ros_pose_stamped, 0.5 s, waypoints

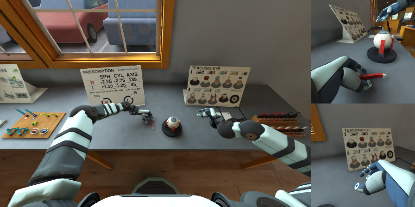R 493 -259 151, 51 53 -68, 71 -70 -1, 12, tips 13 22 105, 13 57 106, 5 36 62, -8 34 55. L 514 37 18, -56 -44 -70, -61 79 -1, 13, tips 13 -21 104, 13 -58 105, 5 -36 63, -8 -34 56. Base. Head 0 49. Camera 132 -2 647, 66 0 -75, 0 -100 0
right_pose: {position: {x: 0.4933, y: -0.2593, z: 0.1508}, orientation: {x: -0.846, y: -0.352, z: -0.368, w: 0.158}}
right_gripper: {position: 0.0123}
right_thumb: {thumb_x: 0.0128, thumb_y: 0.0218, thumb_z: 0.1046}
right_index: {index_x: 0.0126, index_y: 0.0570, index_z: 0.1056}
right_middle: {middle_x: 0.0051, middle_y: 0.0365, middle_z: 0.0624}
right_ring: {ring_x: -0.0080, ring_y: 0.0341, ring_z: 0.0550}
left_pose: {position: {x: 0.5144, y: 0.0368, z: 0.0182}, orientation: {x: 0.297, y: -0.874, z: 0.128, w: 0.364}}
left_gripper: {position: 0.0132}
left_thumb: {thumb_x: 0.0130, thumb_y: -0.0212, thumb_z: 0.1040}
left_index: {index_x: 0.0130, index_y: -0.0578, index_z: 0.1049}
left_middle: {middle_x: 0.0054, middle_y: -0.0361, middle_z: 0.0627}
left_ring: {ring_x: -0.0079, ring_y: -0.0338, ring_z: 0.0555}
base: {forward: 0.0000, left: 0.0000, turn_left: 0.000}
head: {pan: -0.001, tilt: 0.850}

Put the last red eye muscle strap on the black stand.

right_pose: {position: {x: 0.4935, y: -0.2591, z: 0.1508}, orientation: {x: -0.846, y: -0.352, z: -0.368, w: 0.158}}
right_gripper: {position: 0.0122}
right_thumb: {thumb_x: 0.0128, thumb_y: 0.0219, thumb_z: 0.1046}
right_index: {index_x: 0.0125, index_y: 0.0568, index_z: 0.1056}
right_middle: {middle_x: 0.0051, middle_y: 0.0366, middle_z: 0.0626}
right_ring: {ring_x: -0.0081, ring_y: 0.0339, ring_z: 0.0547}
left_pose: {position: {x: 0.5152, y: 0.0367, z: 0.0130}, orientation: {x: 0.297, y: -0.874, z: 0.128, w: 0.364}}
left_gripper: {position: 0.0077}
left_thumb: {thumb_x: 0.0130, thumb_y: -0.0252, thumb_z: 0.1040}
left_index: {index_x: 0.0130, index_y: -0.0549, index_z: 0.1049}
left_middle: {middle_x: 0.0053, middle_y: -0.0361, middle_z: 0.0627}
left_ring: {ring_x: -0.0078, ring_y: -0.0338, ring_z: 0.0551}
